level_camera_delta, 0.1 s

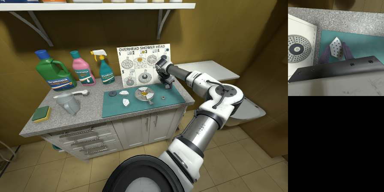R 197 469 607, 40 88 26, 54 0 -84, 39. Camera 501, 0 70 72, 100 0 0

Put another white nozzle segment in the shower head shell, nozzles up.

R500498500500500500495
